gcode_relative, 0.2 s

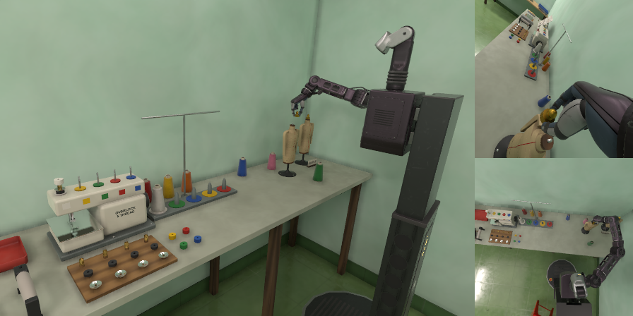R 587 -243 374, -1 3 -100, 52 85 2, 11, tips 13 21 104, 13 52 105, 5 37 53, -9 36 47, -19 35 43. Base. Camera -257 1207 625, 63 -72 -30, -74 -67 5

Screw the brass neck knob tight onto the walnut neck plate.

G91 G1 X20.3 Y-15.4 Z15.7 A0.4 B0.0 C-1.6 S0.0
